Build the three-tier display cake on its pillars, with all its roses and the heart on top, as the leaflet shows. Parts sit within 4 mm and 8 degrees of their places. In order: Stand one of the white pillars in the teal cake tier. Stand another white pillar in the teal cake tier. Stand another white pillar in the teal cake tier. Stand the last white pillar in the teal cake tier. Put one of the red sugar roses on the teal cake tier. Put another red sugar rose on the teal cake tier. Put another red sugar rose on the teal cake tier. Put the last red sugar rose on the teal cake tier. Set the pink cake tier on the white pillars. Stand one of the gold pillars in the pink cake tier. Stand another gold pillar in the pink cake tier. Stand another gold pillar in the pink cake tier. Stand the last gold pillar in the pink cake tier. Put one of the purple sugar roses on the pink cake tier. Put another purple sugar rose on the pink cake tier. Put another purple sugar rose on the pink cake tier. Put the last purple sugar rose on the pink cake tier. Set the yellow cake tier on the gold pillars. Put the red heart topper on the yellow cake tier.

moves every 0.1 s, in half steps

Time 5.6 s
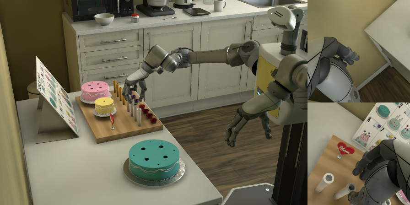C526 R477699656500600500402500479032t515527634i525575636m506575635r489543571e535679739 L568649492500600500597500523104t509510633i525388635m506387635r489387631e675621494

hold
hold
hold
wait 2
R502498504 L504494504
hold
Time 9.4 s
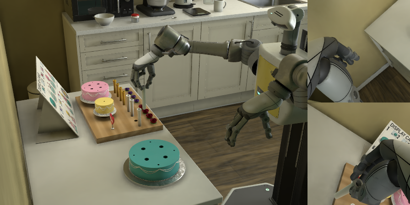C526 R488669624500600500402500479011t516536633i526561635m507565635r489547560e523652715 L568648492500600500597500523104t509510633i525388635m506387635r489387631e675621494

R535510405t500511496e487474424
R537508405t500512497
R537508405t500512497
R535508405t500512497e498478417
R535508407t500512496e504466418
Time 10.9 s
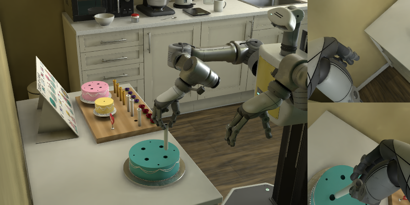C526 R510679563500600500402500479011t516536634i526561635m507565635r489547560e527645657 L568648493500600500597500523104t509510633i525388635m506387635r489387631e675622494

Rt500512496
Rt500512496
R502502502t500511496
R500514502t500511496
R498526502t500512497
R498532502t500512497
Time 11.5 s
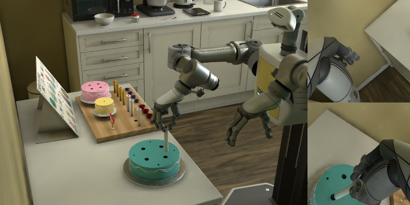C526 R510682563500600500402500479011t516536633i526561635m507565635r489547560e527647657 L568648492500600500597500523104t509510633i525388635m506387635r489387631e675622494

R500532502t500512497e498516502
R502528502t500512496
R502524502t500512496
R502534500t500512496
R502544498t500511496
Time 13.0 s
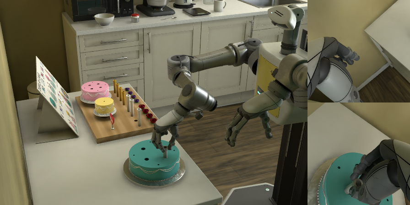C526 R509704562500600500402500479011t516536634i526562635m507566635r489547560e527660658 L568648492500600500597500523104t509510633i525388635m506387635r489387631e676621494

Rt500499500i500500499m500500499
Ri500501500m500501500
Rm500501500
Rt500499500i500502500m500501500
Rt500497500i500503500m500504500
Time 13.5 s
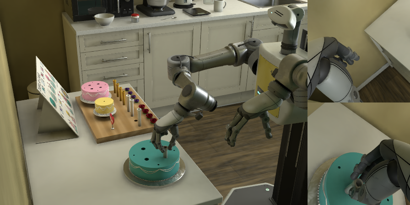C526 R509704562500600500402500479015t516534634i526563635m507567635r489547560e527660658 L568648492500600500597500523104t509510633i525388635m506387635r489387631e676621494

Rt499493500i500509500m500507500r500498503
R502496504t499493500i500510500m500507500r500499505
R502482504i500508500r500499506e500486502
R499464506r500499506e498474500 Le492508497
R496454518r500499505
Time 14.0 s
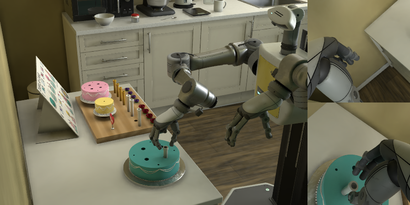C526 R509699563500600500402500479032t515527634i526575635m507575635r489545568e527657658 L568649492500600500597500523104t509510633i525388635m506387635r489387631e675621494

R491454535r500498504
R478462564r500499502
R469476589
R466486599e479498590
R467494597e483498591
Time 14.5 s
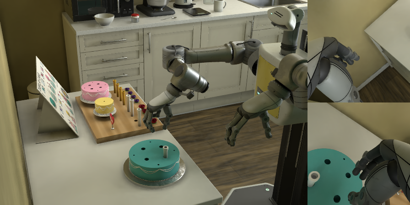C526 R503692580500600499402499479032t515526634i526575635m507575635r489543571e522654676 L568648493500600500597500523104t509510633i525388635m506387635r489387631e675622494

R467498597e487502591
R467500597e493504592
R466500599500500500500
R466502599
R466500599
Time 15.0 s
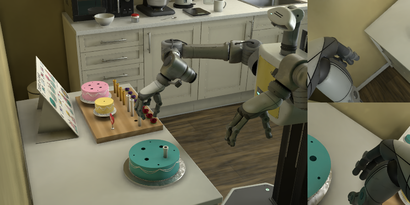C526 R492693609499600499402499478032t515526634i526575635m507575635r489543571e521655702 L568648493500600500597500523104t509510633i525388635m506387635r489387631e675622494

R466502599
R466502599e518498588
R467502597e522494584
R467502597e524498581
R466504599e530496581
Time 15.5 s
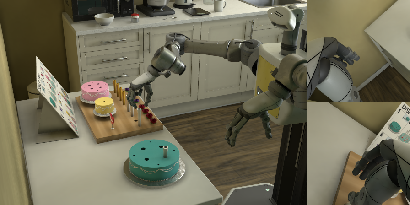C526 R483694636500600499402499478032t515526634i526575635m507575635r489543571e527655727 L568648493500600500597500523104t509510633i525388635m506387635r489387631e675622494

R466502599
R467502597
R467504597
R466504599
R466508599
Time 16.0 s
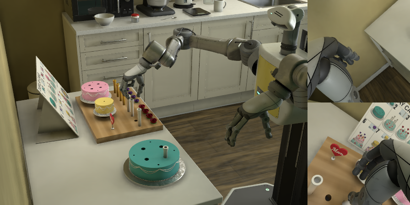C526 R473695662500600499402500478032t515526634i526575635m507575635r489543571e537654747 L568648493500600500597500523104t509510633i525388635m506387635r489387631e675622494

R469508593
R472510582e534490543
R477512568
R486512545
R494512526
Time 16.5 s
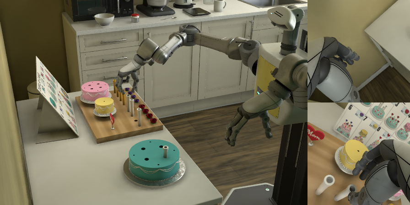C526 R467699680500600499402500479032t515526634i526575635m507575635r489543571e546653757 L568648493500600500597500523104t509510633i525388635m506387635r489387631e675622494

hold
R500500504
hold
R502498500
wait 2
R502498500
hold
R502498500
hold
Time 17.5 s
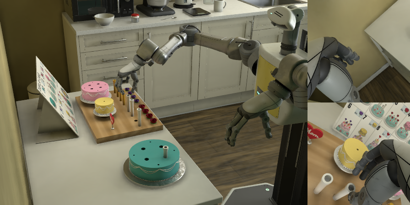C526 R466699680500600499402500479032t515526634i526575635m507575635r489543571e546653758 L568648493500600500597500523104t509510633i525388635m506387635r489387631e675622494

hold
R504512502t500502500m500499500
R508524503502500500500t501504500i500497500m500496500
R506528503t501504500
R504522502t501504500i500497500m500496500
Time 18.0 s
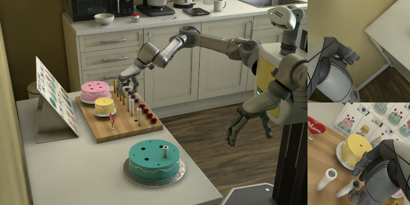C526 R467704680500600500402500479025t515530634i526572635m507571635r489543571e546655758 L568648493500600500597500523104t509510633i525388635m506387635r489387631e675622494

R502512502t501503500i500497500m500496500
Rt500503500i500497500m500496500
Rt500503500i500497500m500496500
Rt500503500i500497500m500496500
Rt500503500i500497500m500496500
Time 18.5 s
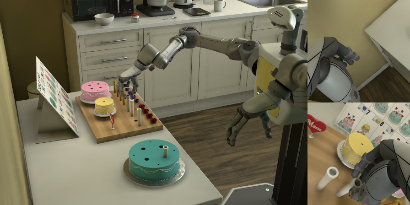C526 R467705681500600500402500479017t516534634i526568635m507566635r489543571e546656758 L568648493500600500597500523104t509510633i525388635m506387635r489387631e675622494

Rt500499500i500496500m500501500
Rm500501500
Ri500496500
Ri500496500
R502496500i500496500
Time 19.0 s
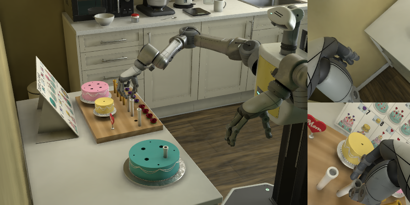C526 R467705681500600500402500479015t516533634i526562635m507566635r489543571e546656758 L568648493500600500597500523104t509510633i525388635m506387635r489387631e675622494

R502484500i499496500
R502470502i499495500
R502460502t500501500i499500500m500499500
R502452500t500506499i500499499m500497499
R502436498t501508498i500499499r500500497
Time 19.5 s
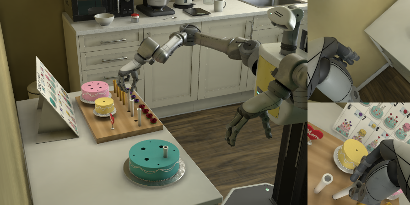C526 R467696680500600500402500479012t516534634i525559635m507566635r489543571e546652758 L568648493500600500597500523104t509510633i525388635m506387635r489387631e675622494

R502418496t500506499m500497499
R505404486t500505499i499497499m500496498r500500497e490456483
R509400471t500505499m500495498r500500497e482456474
R513408449t500506498r500500497e472466461
R517428431t500508498m500494498r500500497e463470446
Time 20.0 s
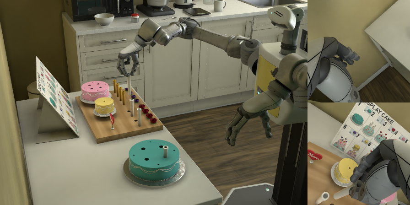C526 R469671672500600500402500479010t516535634i525558635m507565635r489544565e543642753 L568648493500600500597500523104t509510633i525388635m506387635r489387631e675621494

R518460413t500509498i500497499r500501497
R521484402t500509498r500501497
R522502396t500510497m499493497
R524508396t500511497i499497499m499492497r500501498
R524510398t500512496i499497499m499491496
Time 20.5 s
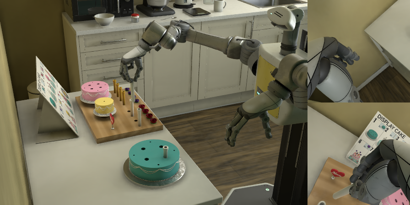C526 R475669644500600501402500479008t516537634i525557634m507566635r489545561e531640734 L568648493500600500597500523104t509510633i525388635m506387635r489387631e675622494

R524510398t500512496i499496499m500490496r500501499e466500418
R524510398t500512496r500501499
R524508398t500512496
R522510398t500512496m499490496
R522508398t500512496
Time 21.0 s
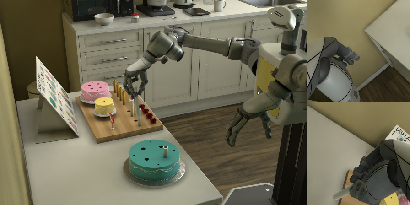C526 R480672618500600501402500479008t516537634i525556634m507566635r489546560e523641710 L568648492500600500597500523104t509510633i525388635m506387635r489387631e675622494

R524510398t500512496
R524508398498498502500t500512496i499498499e493498401
R524510398t500512497e499498403
R523512402t500512497e504504400
R520516414t499512497e508504414
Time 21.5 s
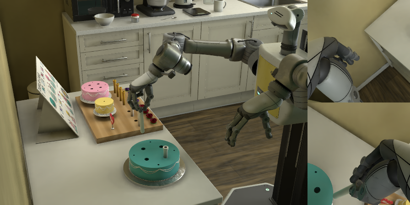C526 R487676587500600501402500478008t516537634i525556634m507566635r489546560e522641683 L568648492500600500597500523104t509510633i525388635m506387635r489387631e675621494

R517516427t499512496e509508425
R510518455t499512496e507510452
R506516478t499512496e503512470
R505510494t499512496
R502502500t499512496
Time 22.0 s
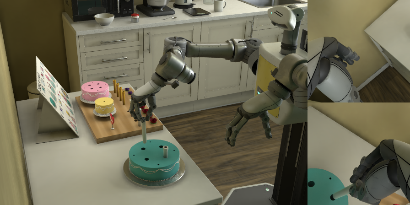C526 R488680577499600500402500478007t516537634i525556634m507566635r489546560e523643672 L568648493500600500597500523104t509510633i525388635m506387635r489387631e675621494

Rt499512496
Rt499511496
Rt499511496
Rt498512496
R501498506t498512496
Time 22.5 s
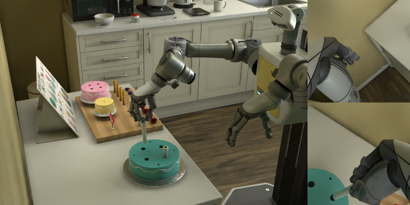C526 R488680577499600500402499478008t516537634i525556634m507566635r489546560e523643672 L568648492500600500597500523104t509510633i525388635m506387635r489387631e676621494

Rt498512496
Rt498512496
Rt498512496
Rt498511496
Rt498511496m500489495
R500502500504502502500t498511497
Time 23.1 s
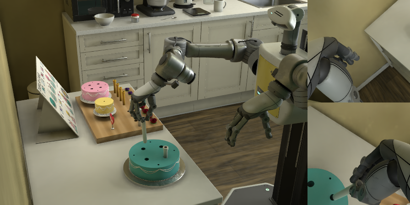C526 R488680577499600500402499478008t516537633i525556634m507565635r489546560e523643673 L568648492500600500597500523104t509510633i525388635m506387635r489387631e676621494

R501514494509502507500t498512497i500498500
R501524492511500507500t498512497i500499500m499490496
R503530494507500507500t498512496
R500528498504500504500t497512496
R502524502t497512496
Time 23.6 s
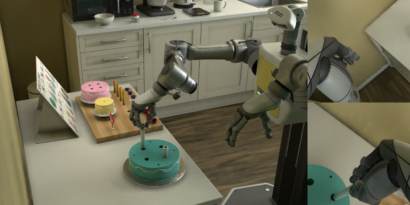C526 R488687576494600507402496478008t516537634i525556635m507565635r489546560e524645668 L568648492500600500597500523104t509510633i525388635m506387635r489387631e676621494

R502528504t497512496
R502538502t497511496
R502548500t497511496m500489495
R502552502t497511496e500524498
R502546504t497511496e500522498
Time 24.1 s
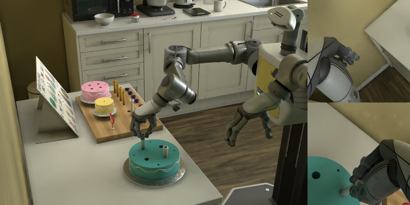C526 R488700576494600507402496478008t516537634i525556635m507565635r489546560e523652668 L568649492500600500597500523104t509510633i525388635m506387635r489387631e675622494

R502532504t497512496
R502518502t497512496
Rt497512496
Rt497512496
Rt497512496
Rt496512496
R502498504t498506499m499495498
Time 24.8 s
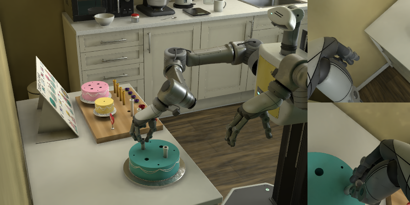C526 R488703576494600507402496478008t516537633i525556635m507565635r489546560e523655668 L568648492500600500597500523104t509510633i525388635m506387635r489387631e675622494

R502500504t500501500i500499500m500499500
R502500502t500499500i500501500m500501500
hold
Rt500499500i500502500m500501500
Ri500502500
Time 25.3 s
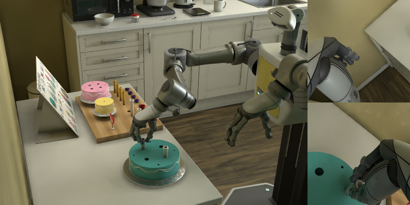C526 R488704576494600507402496478011t516535634i525557635m507567636r489546560e523655668 L568648492500600500597500523104t509510633i525388635m506387635r489387631e675622494

Rt499495499i500506500m500505499r500500501
Rt499492500i500513501m500508500r500498505
R502490502t499491500i500515501m500507500r500499506
R502474502t499495501i500511501r500499506
R501460510t500499501r500499506
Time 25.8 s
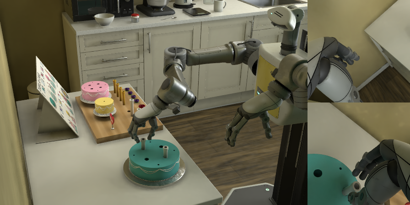C526 R488700576494600507402496478033t514525634i525574636m507575636r489545567e523654668 L568648492500600500597500523104t509510633i525388635m506387635r489387631e675622494

R500452524498500498500t500501500
R497456550496500498500t500501500r500499503
R494470580496502498500e487488577
R492484600e489490595
R492492604498500498500 Le494504497
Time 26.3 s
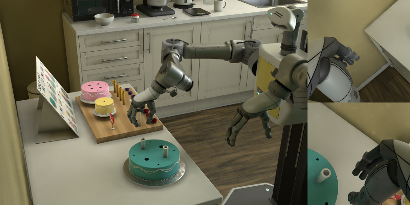C526 R486692591495600505402496479032t515526634i525574636m507575636r489543571e521649685 L568648493500600500597500523104t509510633i525388635m506387635r489387631e675622494

R492500606498500496500
R492502606
R492506604498500498500
R492506604498500498500
R492510604498500498500
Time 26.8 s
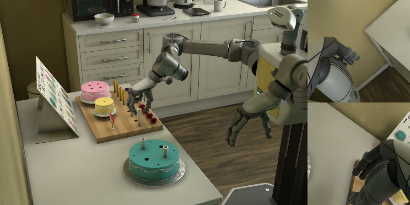C526 R484694622497600502402498479032t515526634i525574636m507575636r489543571e523651713 L568648493500600500597500523104t509510633i525388635m506387635r489387631e675622494

R492510604498500498500e527504593
R493512594498500498500e530496587
R496514582498500496500e529500573
R496514560
R496514538498500498500
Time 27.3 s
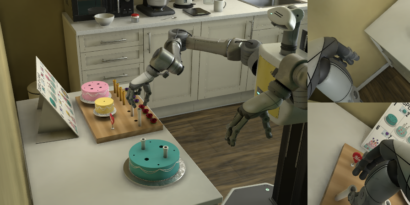C526 R482698643499600500402500479032t515526634i525574636m507575636r489543571e530652735 L568648493500600500597500523104t509510633i525388635m506387635r489387631e675622494

R500512520
hold
hold
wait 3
R500500500
hold
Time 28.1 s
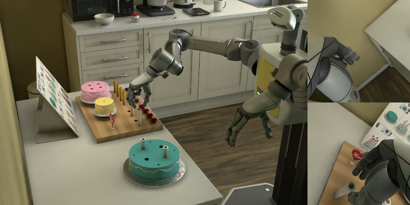C526 R482699644500600500402500479032t515526634i525574636m507575636r489543571e531653737 L568648493500600500597500523104t509510633i525388635m506387635r489387631e675622494

hold
hold
R502510504t501504500i500495500m500496500
R502524504t501505500i500494500m500494500
R502526502t501505500i500493500
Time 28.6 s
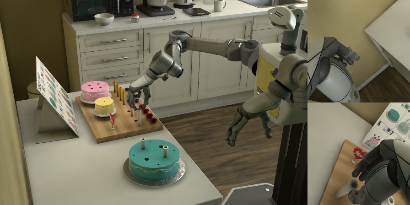C526 R482703644500600500402500479024t515530634i525569636m507571636r489543571e531655737 L568648493500600500597500523104t509510633i525388635m506387635r489387631e675622494

R502520502t501504500i500493500m500494500
R502512502t501504500i500493500m500494500
Rt501504500i500493500m500494500
Rt501504500i500493499m500494499
Rt500502499i500497499m500498499
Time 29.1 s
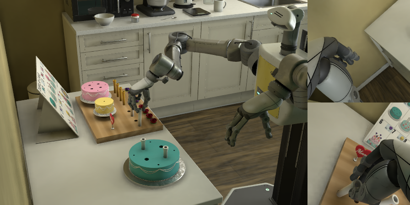C526 R482705644500600500402500479013t516533635i526560636m507564636r489543571e531657737 L568648492500600500597500523104t509510633i525388635m506387635r489387631e675622494

Rt501508497i499497498m499497498r500500499
Rt501514496i499495498m499495498r500500497
Rt502516495i499493497m499494497
R502496502t501514496r500500497
R502484502t501514496m500493497r500500497
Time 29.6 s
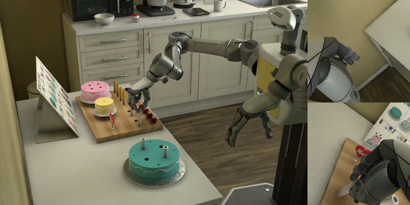C526 R482705644500600500402500479011t516535634i526560635m506564635r489543568e531657737 L568648492500600500597500523104t509510633i525388635m506387635r489387631e675622494

R502472502t501514496i498493498r500500497
R502464502t501514496r500500497
R502460500t501513496r500501497
R510456483t501513496r500501497
R518452462t501513496
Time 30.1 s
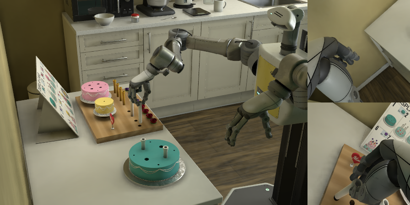C526 R483694642500600500402500479011t516535634i526561636m507564635r489544562e531652735 L568648493500600500597500523104t509510633i525388635m506387635r489387631e675622494

R526454438t501513496r500501498e475476443
R532460423t501513496e473472429
R534466415t501513496i498492497r500501499
R535470411t501513496r499502499
R535472411t501513496
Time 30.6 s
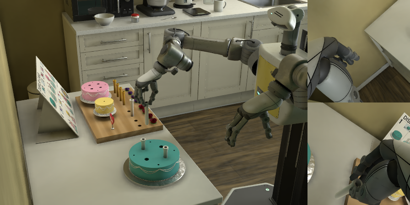C526 R491685619500600500402500479011t516535634i526560636m507564635r489546560e524646716 L568648492500600500597500523104t509510633i525388635m506387635r489387631e675622494

R537476411t501513496
R537478411t501514496
R537478411t501514496e493484407
R536480413t501513496e499480407
R536482415t501513496e503486410
